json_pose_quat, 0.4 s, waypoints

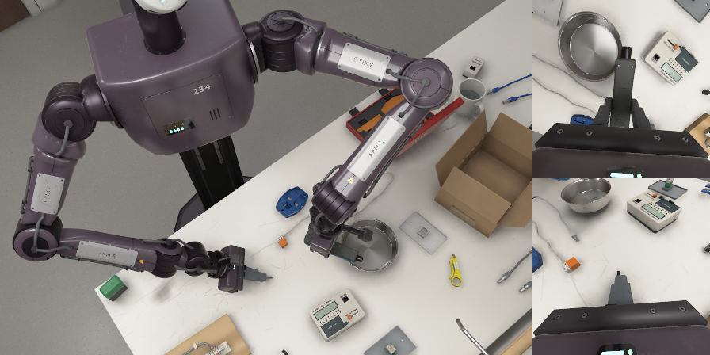R 353 24 764, 26 66 -70, 93 -36 0, 0. L 372 206 874, -1 0 -100, 70 -72 0, 33. Base. Camera 805 15 2151, -46 8 -88, 33 94 -9
{"right": {"position": [0.353, 0.024, 0.764], "rotation": [0.217, -0.761, -0.521, -0.319], "gripper": 0.000}, "left": {"position": [0.372, 0.206, 0.874], "rotation": [0.001, -0.926, -0.377, 0.002], "gripper": 0.033}, "base": [0.000, 0.000, 0.000]}

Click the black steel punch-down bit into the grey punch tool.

{"right": {"position": [0.350, 0.025, 0.762], "rotation": [0.217, -0.762, -0.522, -0.317]}, "left": {"position": [0.372, 0.206, 0.875], "gripper": 0.001}}
